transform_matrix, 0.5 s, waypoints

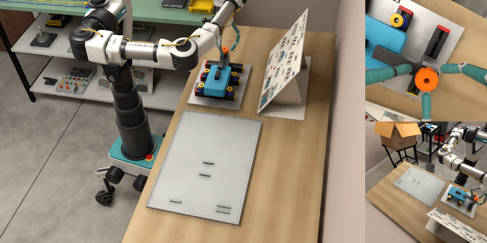R 430 228 128, 0 0 -100, -6 100 0, 53, tips 0 -33 199, 29 17 199, -28 17 199. Base. Camera 1021 -1274 1375, -34 60 -72, 91 40 -9
matrix: -0.998 -0.057 -0.004 0.430 -0.057 0.998 0.004 0.228 0.004 0.004 -1.000 0.128; gripper: 0.053; thumb: 0.000 -0.033 0.199; index: 0.029 0.017 0.199; middle: -0.028 0.017 0.199
base: 0.000 0.000 0.000

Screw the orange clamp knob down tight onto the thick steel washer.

matrix: -0.999 -0.054 -0.003 0.430 -0.054 0.999 0.004 0.228 0.003 0.004 -1.000 0.146; gripper: 0.055; thumb: 0.000 -0.034 0.199; index: 0.030 0.017 0.199; middle: -0.029 0.017 0.199
base: 0.000 -0.001 0.000
